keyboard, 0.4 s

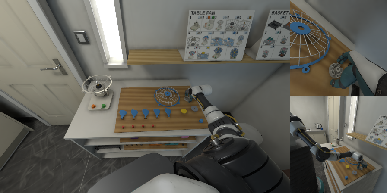R 377 680 596, 0 100 0, -5 0 100, 64, tips 15 7 124, 24 86 125, 7 86 125, -10 40 66, -21 39 59. Base. Head -26 47. Camera 705, 0 74 67, 100 0 0

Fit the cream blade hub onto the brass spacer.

> q1 x11 thumb 0 5 0 index 0 -6 0 middle 0 -5 0
